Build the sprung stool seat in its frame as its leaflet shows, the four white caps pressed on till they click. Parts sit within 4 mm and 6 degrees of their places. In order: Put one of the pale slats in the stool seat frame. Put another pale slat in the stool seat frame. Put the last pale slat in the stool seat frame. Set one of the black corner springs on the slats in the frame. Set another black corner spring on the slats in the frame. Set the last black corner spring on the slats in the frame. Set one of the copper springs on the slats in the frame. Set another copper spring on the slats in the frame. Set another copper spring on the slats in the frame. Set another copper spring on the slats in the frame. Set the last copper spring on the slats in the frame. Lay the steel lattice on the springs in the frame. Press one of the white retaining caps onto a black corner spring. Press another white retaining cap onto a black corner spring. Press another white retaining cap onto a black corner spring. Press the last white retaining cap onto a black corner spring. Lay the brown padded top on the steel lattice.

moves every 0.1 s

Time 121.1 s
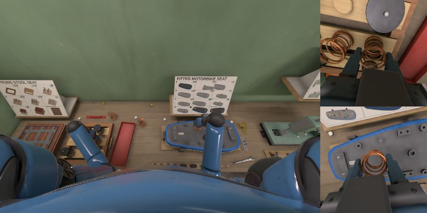C558 R560677326500594534600500500055e549650233 L378709309500600500600500500054e434650251 E500558

hold
hold
hold
L500497500
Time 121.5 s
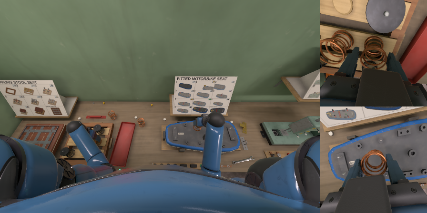C558 R560677326500594534600500500055e549650233 L378710308500600500600500500064e434650251 E500558

L500484500
L503472501500500500512
L517473509
L534482517
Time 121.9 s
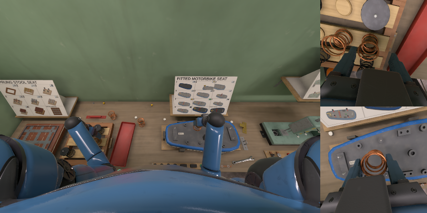C558 R560677326500594534600500500055e549650233 L384700311500600500600500500076e435650251 E500558

L543493522
L547503524
L548508524
L548509524
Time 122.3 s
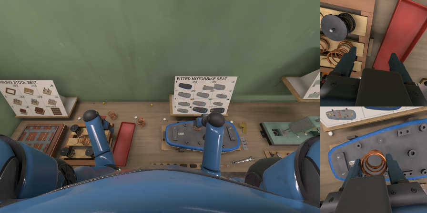C558 R560677326500594534600500500055e549650233 L404701322499600499600501500076e438650250 E500558

L548508524
L548507525
L549506525
L549505525
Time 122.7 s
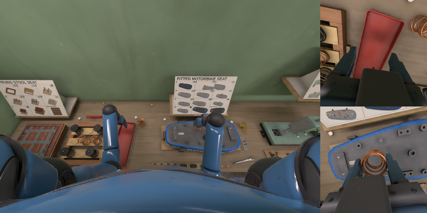C558 R560677326500594534600500500055e549650233 L426704333499600499600501500076e440650254 E500558

L549504525
L548503525
L548503525
L547504525
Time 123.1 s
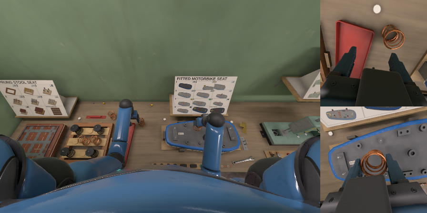C558 R560677326500594534600500500055e549650233 L447705344499600500600501500076e443648263 E500558

L538508520
L526510513
L513507506
hold
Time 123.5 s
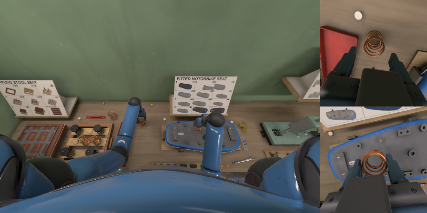C558 R560677326500594534600500500055e549650232 L457709348499600500600501500076e446646269 E500558

hold
hold
L500508501
L501516502
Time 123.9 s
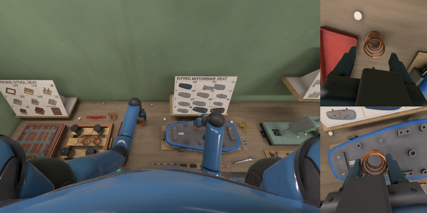C558 R560677326500594534600500500055e549650233 L457711349500600500600500500076e446646270 E500558

L501519502
L500518501
L500517500
L500514500
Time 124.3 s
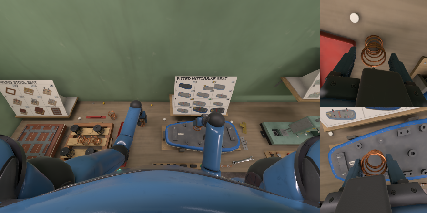C558 R560677326500594534600500500055e549650232 L457719349500600499600500500076e446646271 E500558

L500508500
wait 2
L500499499500500500460
L500500499500500500460
L500500500500500500460
hold
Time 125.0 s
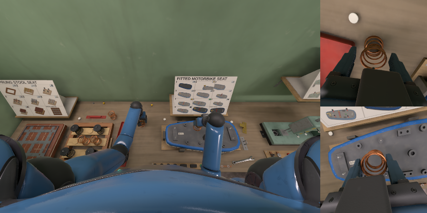C558 R560677326500594534600500500055e549650233 L457720349500600500600500500076e446646272 E500558

hold
hold
hold
L500500500500500500460
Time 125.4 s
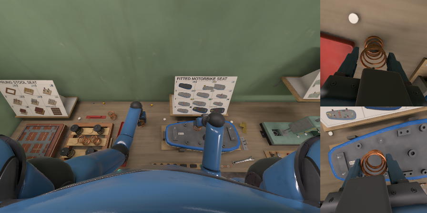C558 R560677326500594534600500500055e549650233 L457720349500600500600500500057e446646272 E500558

L500500499500500500460
L500500499500500500490
L500500500500500499490
L500500500500500499490
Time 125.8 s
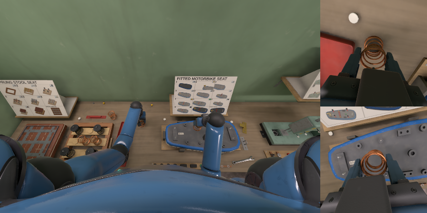C558 R560677326500594534600500500055e549650233 L457720349500600500600500500055e446646272 E500558

hold
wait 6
L501500500
hold
hold
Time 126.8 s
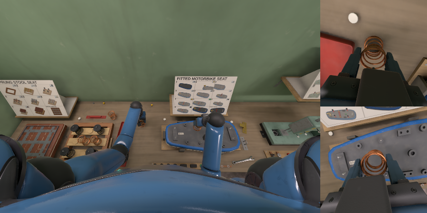C558 R560677326500594534600500500055e549650233 L457720349500600500600500500055e446646272 E500558

hold
L500487500502500500500
L500473499503500500500
L498462495505500500500
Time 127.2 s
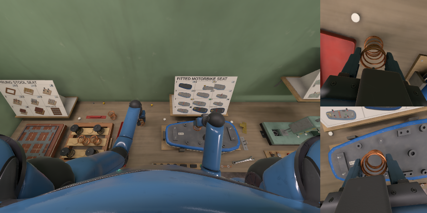C558 R560677326500594534600500500055e549650232 L457712349500600503600500500055e446646269 E500558

L497455491507500500500
L496452488508500500500
L496452487508500500500
L496453486508500500500
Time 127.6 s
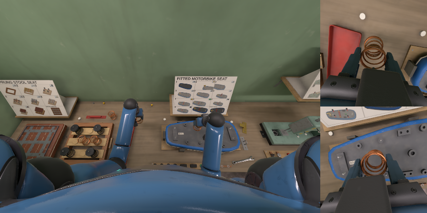C558 R560677326500594534600500500055e549650233 L455691344501599516600499500055e445649258 E500558

L496456487507500500500
L496464489506500501500
L497474492504500501500
L499486496502500500500
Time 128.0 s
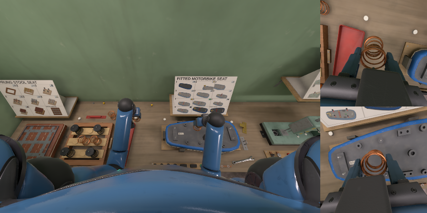C558 R560677326500594534600500500055e549650233 L454677339500597524600500499055e444650252 E500558

hold
hold
hold
B500502500
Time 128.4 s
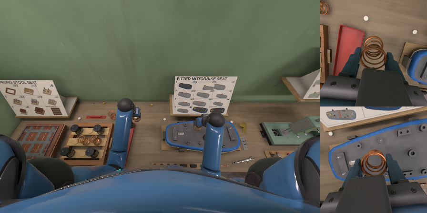C558 R560677326500594534600500500055e549650232 L454677339500597524600500500055e444650252 E500558

B500506500
B499510500
B498514500
B498519500
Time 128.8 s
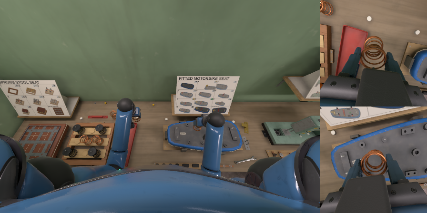C558 R560677326500594534600500500055e549650233 L454677339500597524600500500055e444650252 E500558

B498523500
B498527500
B497530499
B497533499
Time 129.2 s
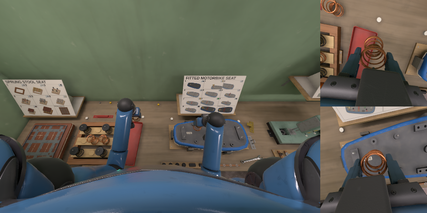C558 R560677326500594534600500500055e550650233 L454677339500597524600500500055e445650252 E500558

B496537500
B496540500
B496543500
B496546500
